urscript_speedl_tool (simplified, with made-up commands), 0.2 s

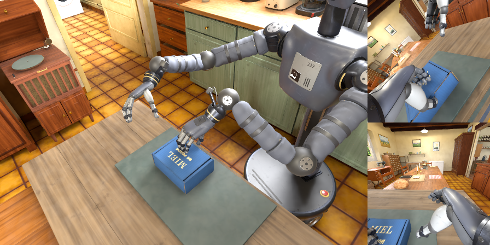R -206 586 682, 12 71 -69, -86 -27 -43, 89, tips 15 -5 125, 21 99 125, 4 99 126, -13 100 121, -28 99 105. L -35 675 612, -18 98 -7, 92 20 33, 49, tips 16 -16 124, 21 -79 125, 4 -81 126, -13 -78 121, -28 -81 110. Base. Camera 766, -6 68 73, 100 9 0

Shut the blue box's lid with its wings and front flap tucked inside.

right: speedl(in_tool([0.000, 0.000, 0.000, 0.00, 0.00, 0.00]), a=5)
right: rq_move(18)
right: set_thumb([0.000, 0.000, 0.000])
right: set_index([0.000, 0.000, 0.000])
right: set_middle([0.000, 0.000, 0.000])
right: set_ring([0.000, 0.000, 0.000])
right: set_little([0.000, 0.000, 0.000])
left: speedl(in_tool([0.007, 0.011, 0.014, -0.06, 0.00, -0.01]), a=5)
left: rq_move(124)
left: set_thumb([0.000, 0.000, 0.000])
left: set_index([0.000, 0.000, 0.000])
left: set_middle([0.000, 0.000, 0.000])
left: set_ring([0.000, 0.000, 0.000])
left: set_little([0.000, 0.000, 0.000])
set_base([0.000, 0.000, 0.00])
